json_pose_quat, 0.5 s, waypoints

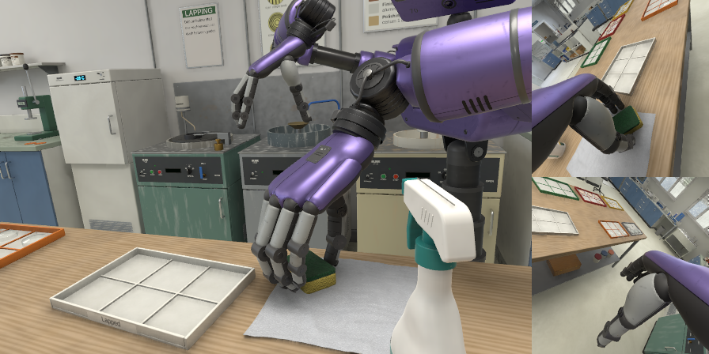R 663 28 243, 0 0 -100, 100 0 0, 168, tips 26 -18 216, 37 182 218, 7 183 219, -22 184 213, -49 181 180. L 694 550 35, 0 0 -100, -95 -31 0, 83, tips 26 -28 218, 37 -136 219, 7 -138 220, -22 -135 213, -48 -138 191. Camera 824 1170 373, -10 -96 -26, -99 13 -7
{"right": {"position": [0.663, 0.028, 0.243], "rotation": [0.001, 0.707, 0.707, 0.000], "gripper": 0.168, "thumb": [0.026, -0.018, 0.216], "index": [0.037, 0.182, 0.218], "middle": [0.007, 0.183, 0.219], "ring": [-0.022, 0.184, 0.213], "little": [-0.049, 0.181, 0.180]}, "left": {"position": [0.694, 0.550, 0.035], "rotation": [0.001, 0.808, -0.589, -0.002], "gripper": 0.083, "thumb": [0.026, -0.028, 0.218], "index": [0.037, -0.136, 0.219], "middle": [0.007, -0.138, 0.220], "ring": [-0.022, -0.135, 0.213], "little": [-0.048, -0.138, 0.191]}}

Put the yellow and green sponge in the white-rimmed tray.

{"right": {"position": [0.663, 0.028, 0.244]}, "left": {"position": [0.692, 0.550, 0.030], "rotation": [-0.001, 0.809, -0.588, 0.000], "gripper": 0.061, "thumb": [0.026, -0.042, 0.218], "index": [0.037, -0.122, 0.219], "middle": [0.007, -0.125, 0.219], "ring": [-0.022, -0.123, 0.213], "little": [-0.048, -0.126, 0.191]}}
